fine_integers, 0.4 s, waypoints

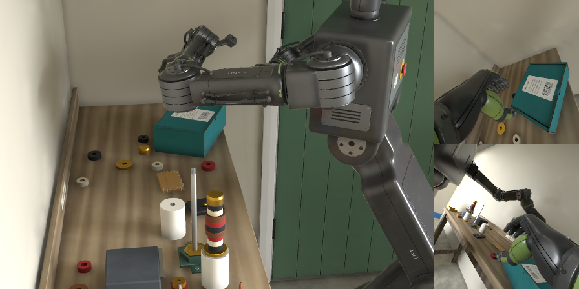R 330 -232 159, 2 78 -62, 21 61 77, 50, tips 15 14 124, 21 79 125, 4 80 125, -12 80 122, -28 81 109. L 528 -120 201, 15 -10 -98, -81 56 -18, 51, tips 14 -13 124, 22 -80 126, 4 -79 125, -13 -79 122, -28 -81 109. Base. Camera -233 1525 933, 33 -83 -45, -93 -37 0
32960,-23206,15899,-3077,-27454,-13238,5006,1502,1432,12439,2149,7898,12519,363,7978,12512,-1245,7965,12178,-2769,8141,10896,52760,-12026,20060,-14144,26978,-2382,5133,1439,-1320,12410,2157,-7991,12561,387,-7913,12517,-1281,-7944,12180,-2789,-8128,10898,0,0,0

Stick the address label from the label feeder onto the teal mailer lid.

33034,-23215,15928,-3058,-27439,-13261,4992,1507,1426,12440,2145,7905,12517,367,7985,12508,-1240,7951,12175,-2764,8160,10894,50686,-9047,22551,-14079,26849,-2816,4995,1482,-1335,12409,2057,-7891,12560,391,-7888,12524,-1278,-7979,12173,-2791,-8165,10886,6,-9,-3
